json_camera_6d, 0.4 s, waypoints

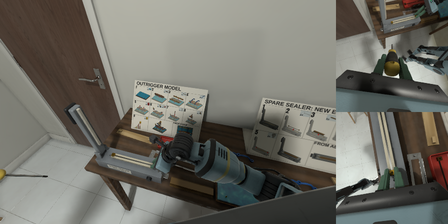R -59 229 588, -51 55 66, 26 -63 73, 13. L -436 133 289, 33 44 83, 71 46 -53, 33. Base. Head -10 41. Camera 642, 0 -75 -66
{"right": {"position": [-0.059, 0.229, 0.588], "rotation": [-0.820, -0.544, -0.177, 0.265, -0.635, 0.726], "gripper": 0.013}, "left": {"position": [-0.436, 0.133, 0.289], "rotation": [0.622, -0.767, 0.160, 0.709, 0.464, -0.531], "gripper": 0.033}, "base": [0.000, 0.000, 0.000], "head": [-0.182, 0.715]}

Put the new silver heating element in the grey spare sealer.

{"right": {"position": [-0.059, 0.229, 0.588], "rotation": [-0.821, -0.543, -0.175, 0.265, -0.635, 0.726], "gripper": 0.028}, "left": {"position": [-0.436, 0.132, 0.289], "rotation": [0.622, -0.767, 0.160, 0.709, 0.464, -0.531], "gripper": 0.000}, "base": [0.000, 0.000, 0.000], "head": [-0.183, 0.714]}
